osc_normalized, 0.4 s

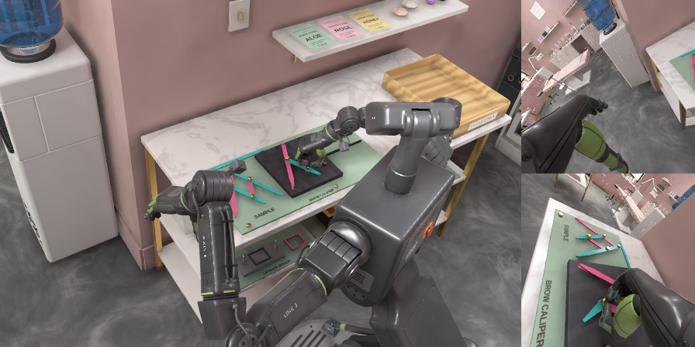R 402 -270 52, 0 -1 -100, 80 59 0, 0, tips 18 34 106, 19 53 108, 6 43 74, -10 40 66, -21 39 59. L 344 373 357, 0 0 -100, -100 0 0, 96, tips 15 12 123, 21 -106 124, 4 -106 125, -13 -107 122, -28 -104 102. Base. Camera -244 932 1289, 41 -60 -69, -78 -62 7

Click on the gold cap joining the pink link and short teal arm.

[-0.004, 0.000, -0.092, 0.000, 0.000, 0.000, 1.00, -0.001, 0.038, 0.004, -0.001, -0.016, 0.001, 0.000, 0.000, 0.005, 0.001, 0.007, 0.003, 0.000, 0.000, 0.000, -0.006, 0.005, 0.000, 0.000, 0.000, 0.000, -1.00, 0.000, 0.000, 0.000, 0.000, 0.000, 0.000, 0.000, 0.000, 0.000, 0.000, 0.000, 0.000, 0.000, 0.000, 0.000, 0.000, 0.000, 0.000]
